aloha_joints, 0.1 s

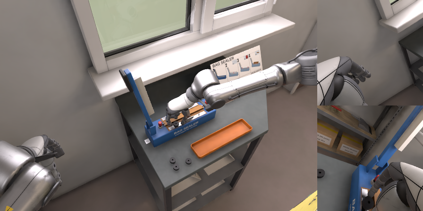R joints 51 47 -73 108 55 -42 12, 596 -79 802, 1 0 -100, 46 89 0, 19, tips 15 26 134, 16 76 135, 7 47 80, -11 43 71. L joints 23 81 -33 130 51 -60 58, 562 366 971, -1 -9 -100, -100 6 0, 104, tips 9 10 133, 25 -112 135, 6 -113 135, -11 -113 131. Torso joints 731. Base. Camera 152 238 1506, 60 -32 -73, -52 -85 -5
[0.405, 1.420, -0.569, 2.271, 0.883, -1.042, 1.011, 1.00, 0.009, 0.010, 0.133, 0.025, -0.112, 0.135, 0.006, -0.113, 0.135, -0.011, -0.113, 0.131, 0.893, 0.828, -1.278, 1.882, 0.964, -0.738, 0.205, 0.18, 0.015, 0.026, 0.134, 0.016, 0.076, 0.135, 0.007, 0.047, 0.080, -0.011, 0.043, 0.071, 0.731, 0.000, 0.000, 0.000]

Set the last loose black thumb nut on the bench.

[0.406, 1.420, -0.569, 2.271, 0.883, -1.042, 1.011, 1.00, 0.009, 0.010, 0.133, 0.025, -0.112, 0.135, 0.006, -0.113, 0.135, -0.011, -0.113, 0.131, 0.893, 0.828, -1.278, 1.882, 0.963, -0.738, 0.205, 0.14, 0.016, 0.030, 0.134, 0.016, 0.072, 0.135, 0.007, 0.047, 0.080, -0.011, 0.044, 0.071, 0.731, 0.000, 0.000, 0.000]
